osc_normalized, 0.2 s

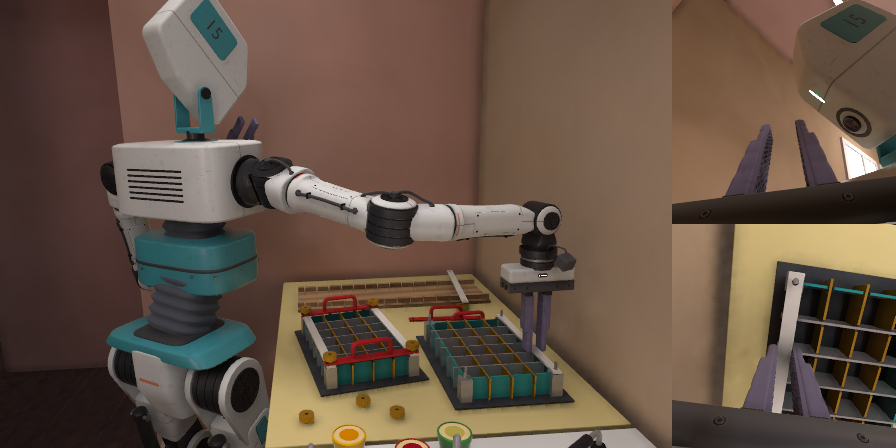R 183 -758 884, 0 -1 -100, -55 84 -1, 16. L 233 -26 1329, -14 -65 74, -92 36 14, 30. Base. Camera -838 -883 1347, 85 48 -21, 48 -87 -3

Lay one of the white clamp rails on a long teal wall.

[0.000, 0.000, 0.006, 0.000, 0.000, 0.000, 0.54, 0.000, 0.000, 0.000, 0.000, 0.000, 0.000, 0.53, 0.000, 0.000, 0.000]
